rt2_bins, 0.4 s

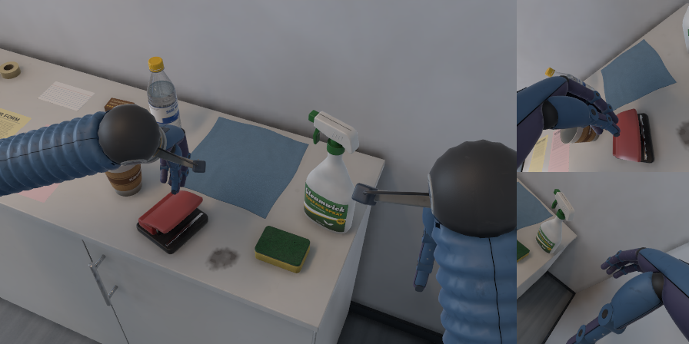R 593 -428 338, 0 0 -100, 100 0 0, 116, tips 15 -27 139, 23 111 142, 6 111 142, -11 111 137. L 673 18 163, 0 0 -100, -96 -26 0, 0, tips 15 -31 144, 23 -45 142, 6 -45 142, -10 -46 138. Camera 138 -399 917, 61 28 -74, 41 -91 -2

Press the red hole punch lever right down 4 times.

0 128 128 128 128 128 128 0 128 128 128 128 128 128 128 128 128 128 128 128 128 127 79 128 128 128 255 128 124 127 128 128 128 128 128 128 128 128 128
